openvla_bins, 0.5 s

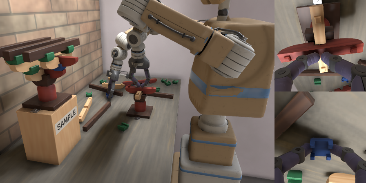R -155 17 1196, -26 92 30, 23 36 -90, 26, tips 0 -21 145, 0 22 146. L 15 -32 994, 7 80 59, -96 -11 26, 1, tips 0 9 144, 0 -8 145. Base. Camera 487, 1 -93 -37

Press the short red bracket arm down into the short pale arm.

146 111 101 128 100 117 24 128 128 128 128 128 128 128 119 124 123 159 145 62 128 133 128 128 122 128 128 128 128
